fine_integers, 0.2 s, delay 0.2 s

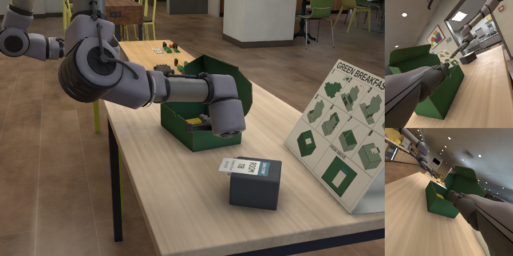R 320 -268 879, 16 37 -91, 48 78 40, 29, tips 56 104 74, 30 143 97, 5 154 102, -20 145 98, -44 120 88. L 273 122 866, 11 -47 -87, -49 74 -46, 29, tips 56 -104 74, 30 -143 97, 5 -153 102, -20 -144 97, -44 -122 85. Base. Camera -248 -1223 1345, 43 83 -35, 89 -46 1
31955,-26782,87878,8038,29155,6333,2932,5562,10404,7429,3030,14319,9683,500,15351,10205,-2008,14450,9769,-4372,11970,8850,27310,12198,86560,8074,-29168,7812,2950,5566,-10368,7422,3030,-14332,9695,500,-15304,10220,-2008,-14432,9711,-4417,-12152,8518,0,0,0

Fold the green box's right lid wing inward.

31884,-26857,87880,8044,29154,6346,2886,5563,10433,7440,3020,14256,9768,500,15274,10261,-1976,14394,9803,-4381,12209,8505,27257,12120,86522,8081,-29178,7802,2960,5567,-10365,7425,3042,-14328,9699,500,-15316,10207,-2030,-14432,9708,-4389,-12152,8517,-2746,-6132,874
